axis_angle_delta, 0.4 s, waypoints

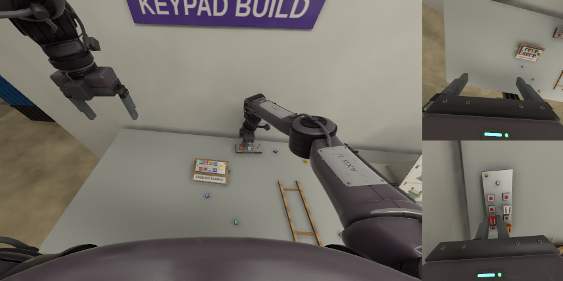R 632 -195 37, 0 0 -100, -100 0 0, 17. L 435 275 430, -1 0 -100, 0 -100 0, 110. Base. Head 0 51. Camera 135 0 693, 62 0 -78, 0 -100 0

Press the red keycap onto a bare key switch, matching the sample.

right position: -0.1 0.1 0.6; rotation: -0.06 -0.87 0.50 0.2; gripper: 0.0
left position: -0.4 0.1 0.1; rotation: -0.23 -0.97 -0.04 0.2
base: 0.0 0.0 0.0
